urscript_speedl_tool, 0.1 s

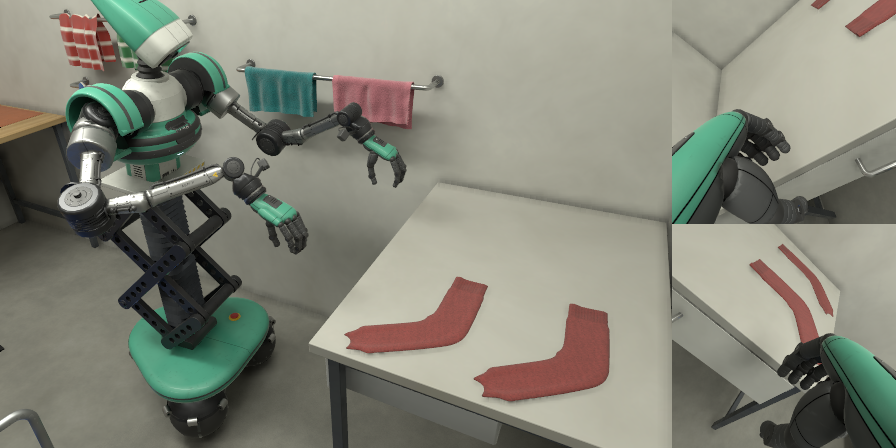R -140 656 1051, 8 100 -5, 92 -9 -38, 50, tips 15 14 124, 21 79 126, 4 79 125, -13 80 122, -28 82 110. L 122 648 1368, 5 100 -1, -92 5 39, 50, tips 15 -14 124, 21 -79 125, 4 -79 125, -12 -80 122, -27 -82 110. Base. Camera 976, -2 50 87, 100 4 0

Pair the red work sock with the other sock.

speedl(in_tool([0.000, 0.000, 0.000, 0.00, 0.00, 0.00]), a=5) # right
rq_move(121) # right
set_thumb([0.000, 0.000, 0.000]) # right
set_index([0.000, 0.000, 0.000]) # right
set_middle([0.000, 0.000, 0.000]) # right
set_ring([0.000, 0.000, 0.000]) # right
set_little([0.000, 0.000, 0.000]) # right
speedl(in_tool([0.000, 0.000, 0.000, 0.00, 0.00, 0.00]), a=5) # left
rq_move(122) # left
set_thumb([0.000, 0.000, 0.000]) # left
set_index([0.000, 0.000, 0.000]) # left
set_middle([0.000, 0.000, 0.000]) # left
set_ring([0.000, 0.000, 0.000]) # left
set_little([0.000, 0.000, 0.000]) # left
set_base([0.091, -0.034, -0.03])
